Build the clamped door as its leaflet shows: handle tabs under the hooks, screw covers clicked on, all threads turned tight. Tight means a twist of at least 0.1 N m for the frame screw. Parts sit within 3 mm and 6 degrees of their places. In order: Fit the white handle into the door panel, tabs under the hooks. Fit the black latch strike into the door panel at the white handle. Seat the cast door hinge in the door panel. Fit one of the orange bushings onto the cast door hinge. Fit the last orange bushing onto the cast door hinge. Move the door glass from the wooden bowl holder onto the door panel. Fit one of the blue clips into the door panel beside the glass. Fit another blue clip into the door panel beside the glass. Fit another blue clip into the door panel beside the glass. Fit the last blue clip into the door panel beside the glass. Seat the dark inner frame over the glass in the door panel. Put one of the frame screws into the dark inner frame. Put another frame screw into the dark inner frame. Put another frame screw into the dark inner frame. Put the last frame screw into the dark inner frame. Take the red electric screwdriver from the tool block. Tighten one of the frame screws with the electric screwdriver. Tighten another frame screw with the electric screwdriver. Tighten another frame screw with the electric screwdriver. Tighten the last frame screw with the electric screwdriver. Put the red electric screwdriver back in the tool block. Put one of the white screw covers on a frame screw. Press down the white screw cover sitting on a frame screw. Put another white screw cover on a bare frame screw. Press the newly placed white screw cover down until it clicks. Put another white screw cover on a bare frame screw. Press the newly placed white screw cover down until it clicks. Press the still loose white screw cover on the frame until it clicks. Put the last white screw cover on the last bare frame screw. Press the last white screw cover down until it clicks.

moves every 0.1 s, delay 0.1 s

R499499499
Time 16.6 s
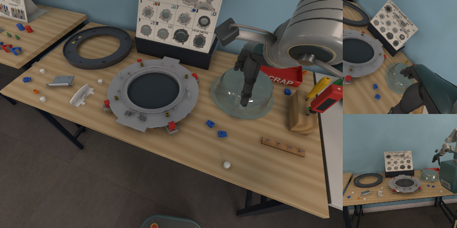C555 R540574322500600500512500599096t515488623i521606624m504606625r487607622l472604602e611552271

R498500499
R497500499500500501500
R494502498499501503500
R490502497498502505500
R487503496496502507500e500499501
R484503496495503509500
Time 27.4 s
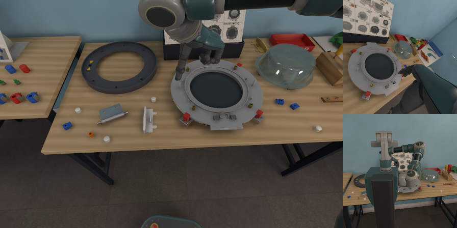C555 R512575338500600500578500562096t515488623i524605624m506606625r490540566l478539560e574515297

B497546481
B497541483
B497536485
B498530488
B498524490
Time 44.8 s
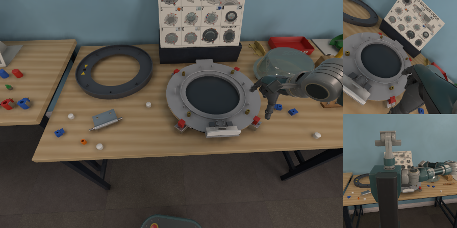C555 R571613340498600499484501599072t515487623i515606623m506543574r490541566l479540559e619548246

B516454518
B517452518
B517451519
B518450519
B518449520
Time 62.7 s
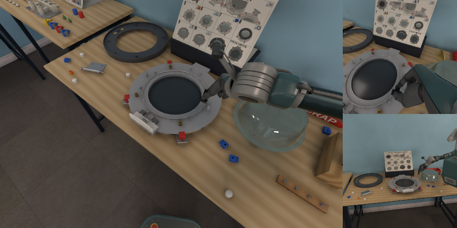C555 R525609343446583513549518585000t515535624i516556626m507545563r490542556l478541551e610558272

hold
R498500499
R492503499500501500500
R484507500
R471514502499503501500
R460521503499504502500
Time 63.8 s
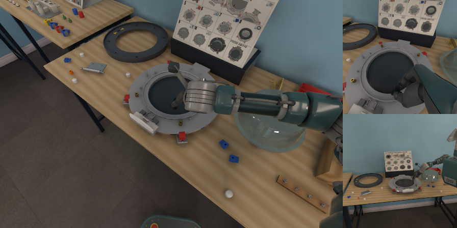C555 R496624345444581516556523579000t515535624i516556626m507545563r490542556l478541551e588571293

R454524502499505502500e456522516
R466517501500503501500e468516510
R478510501500502501500
R490505499
R497501499
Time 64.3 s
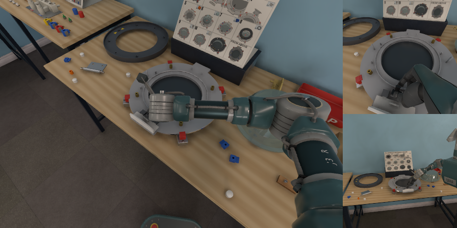C555 R476635346443580518561527574000t515535624i516556626m507545563r490542556l478541551e569581301

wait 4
R499500500
hold
hold
R499500499
hold
hold
R500501499
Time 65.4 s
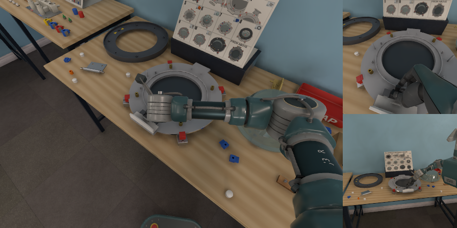C555 R475636346442580518561527574000t515535624i516556626m507545563r490542556l478541551e568582301

R501503499501501499500
R501504498502501499500
R500504498
R499503499
R499502500
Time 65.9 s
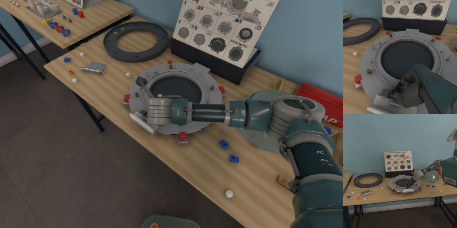C555 R475637346443580520562526574000t515535624i516556626m507545563r490542556l478541551e568583301

R499502500
R499502500
R499503499
R499503499
R499500499
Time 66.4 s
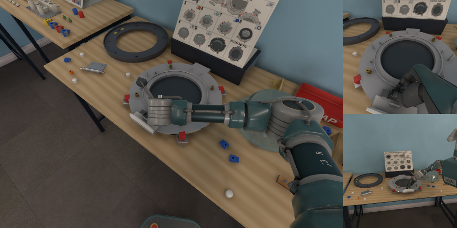C555 R475638347443580520562526574000t515535624i516555626m507545563r490542556l478541551e568583301

hold
hold
hold
hold
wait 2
R499499499
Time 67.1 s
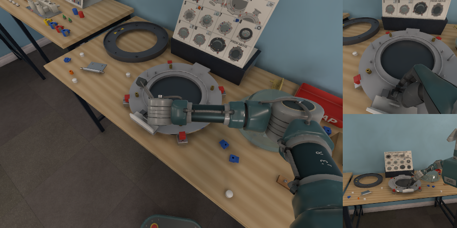C555 R475638347443580520562526574000t515535624i516555626m507545563r490542556l478541551e568583300

R499498499500500499500
R500498499499499498500
R500498499498499497500
R499499500496498494500
R496499501494497492500
R497499502497498493500
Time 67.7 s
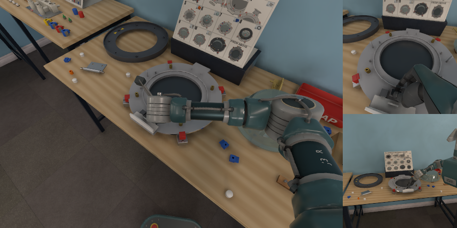C555 R476638346447583517562525574000t515535624i516555626m507545563r490542556l478541551e566582302

R499500502501500495500
R499500499507500494500
R496500497512500491500
R495500494514500489500e481498506
R494501494514500489500
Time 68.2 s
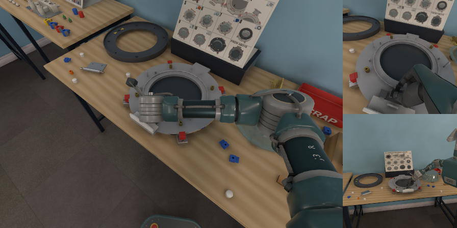C555 R475638347457588521563513576000t515535624i516555626m507545563r490542556l478541551e561580304

R496501496510500493500
R498503498
R499503499
R499503499
R499502499
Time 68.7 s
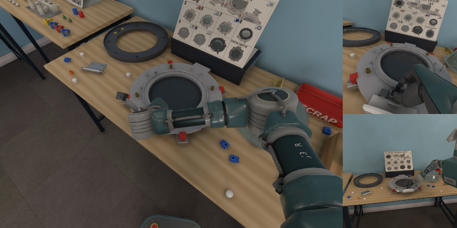C555 R474639346466588533564496577000t515535624i516555626m507545563r490542556l478541551e555581305

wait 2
R499501499t501504499i501495499
R498500498t500501500i500499500
Rt500499500i500501500
Rt500498500i500501500
R498500498t500498500i500502500
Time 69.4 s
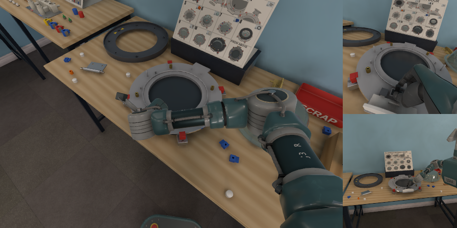C555 R474640346466588533564496577001t515534624i516557626m507545563r490542556l478541551e555581305

Rt500497500i500503500
Rt500495500i499508499m500499503r500498502l500499502
Rt500497500i499506499m500500504r500498506l501498505
Rm500497506l500499504
Rm500499507
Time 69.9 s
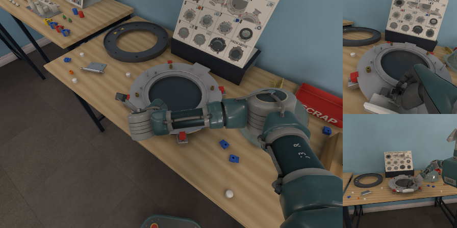C555 R474640345466588533564496577009t515529624i515564625m507544566r490540560l478540554e555581305

R499499499m500500505r500500502l500500502
R499496499m500501504r500500502
R499492499
R499485499m500500502r500500502l501500502
R499479499r500500502e501488504
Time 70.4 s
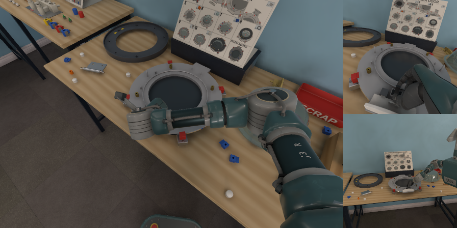C555 R474637345466588533564496577009t515529624i515564625m507543573r490540563l478539557e555581305

R499472499r500500502e502483505
R499470499r500500502l500500501
R499473500
R499479500
R499488499
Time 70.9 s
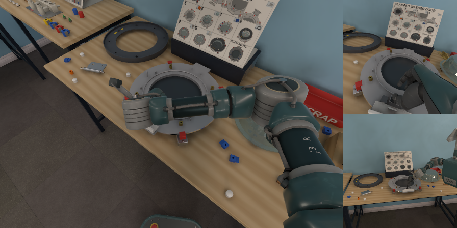C555 R474624345466588533564496577009t515529624i515564625m507543574r490540566l478539559e556574307

hold
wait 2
Rt500499500i500502501m499500501
Rt500490502i500512503m499501510
Rt500476502i503526502m498513534
Rt500465500i507531500m498544548
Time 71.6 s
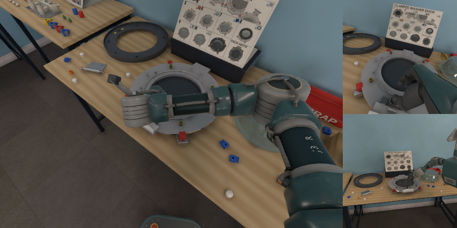C555 R474622345466588533564496577018t515524626i515572628m506543580r490540566l478539559e556573307

Rt501470497i506525497m499558539
Rt500480496i506517496m502544518
Rm502524501
Rm502511500
Ri501506498
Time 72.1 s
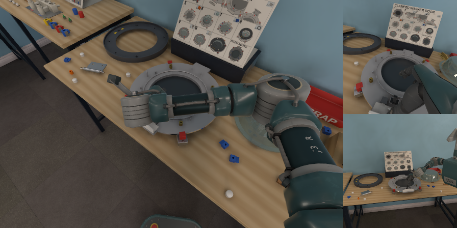C555 R474622345466588533564496577096t515489623i523600626m506601625r490540566l478539559e556573307

Rt500499500
Rm500501500 B502501502
B507502508
B514505517
B521507526
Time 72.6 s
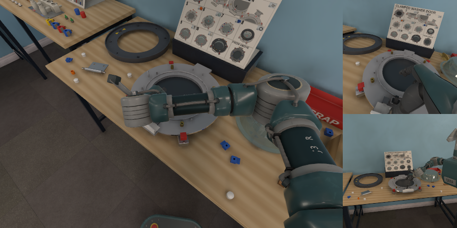C555 R474622346466588533564496577096t515488623i524603625m507606626r490540566l478539559e557573307

B527510533
R498500500 B532512539
B537514545
B542516551
B546518557
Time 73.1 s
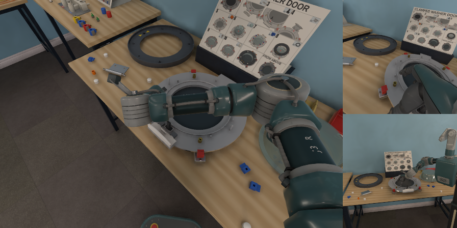C555 R474622346466588533564496577096t515488623i524603625m507606626r490540566l478539559e558573304

B549519561
B551520563
B553521565
B554521566
B554521567
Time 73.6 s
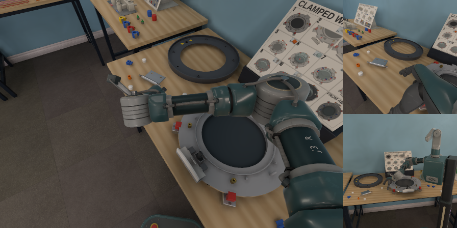C555 R474622345466588533564496577096t515488623i524603625m507606626r490540566l478539559e559573303

B553521565
B551521563
B548519560
B545518557
B542516552
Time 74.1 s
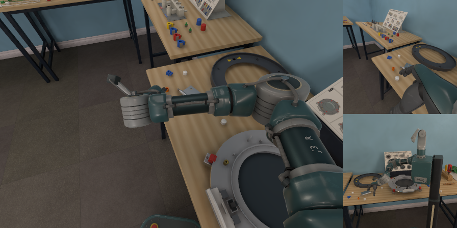C555 R474622345466588533564496577096t515488623i524603625m507606626r490540566l478539559e559573303

B538514546
B533512539
B527510533
B520507525
B514505518
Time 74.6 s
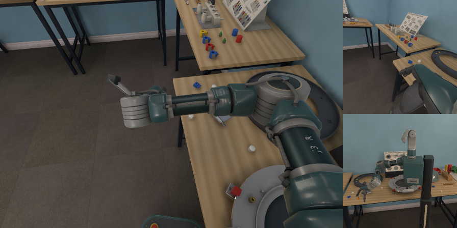C555 R474622345466588533564496577096t515488623i524603625m507606626r490540566l478539559e558572305

B507502509
hold
hold
hold
hold
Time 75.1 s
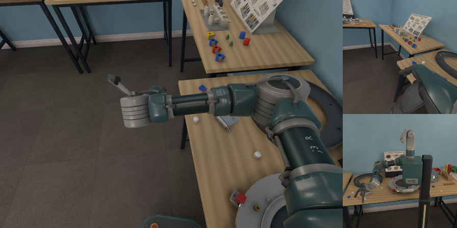C555 R474622345466588533564496577096t515488623i524603625m507606626r490540566l478539559e556573308

hold
hold
hold
hold
R502500499500497499500t500505501i500495500m500494499
R506502500499493499500t500511501i500490500m500489499
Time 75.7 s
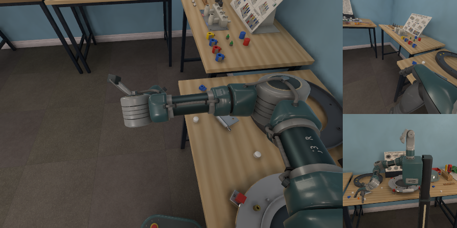C555 R474622345466588533564496577096t515488623i524603625m507606626r490540566l478539559e556573307

R512503501498486498500t500512501i500490500m500488500
R518505502498480497500t500513500m500487500
R523506502497475496500t500512500i500494499m500487500e545484487
R526507502497472496500t500513500i500490500m500488500e548481483
R526507503497470496500t500513500i500489500m500488500e545480481
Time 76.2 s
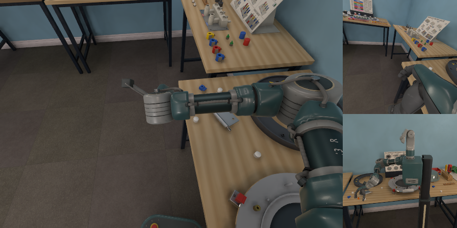C555 R482625346463591518535496593066t515507624i523589626m506587625r490540566l478539559e576566302

R526507503497470496500t500511500i500489500m500488500e538480481
R526507503497470495500t500510500i500488500m500488500e533477482
R525507502498470495500t500508500i500489500m500495500e525475485
R525508502499469495500t500502500i500494500m500496500e516472490
R524507502500470495500t500503500i500497500
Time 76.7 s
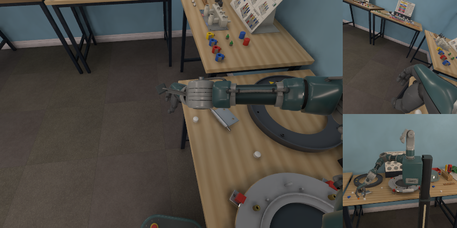C555 R495629347466594497487498599036t515521624i523573626m506571625r490540566l478539559e589557295

R520505502500476496500t500501500i500498500
R515503501501481497500t501506499i500495499m500497499r500501498l501500498
R512503500501483497500t500501500i500499500m500499500r500501500l501500500e491475504
R513503500501484496500i500501500r500500501e497490501
R513504500501483496500r500500501e510515494
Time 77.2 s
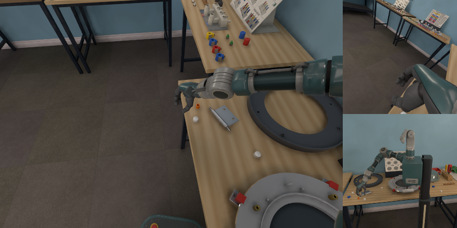C555 R506632348476596486447499585027t515526624i523567625m506569624r490541565l479539558e589542294

R514506498500481497500
R516505498500479498500
R519505499502475497500e514540487
R521506499503472497500e507536492
R524508499504470496500e501525497
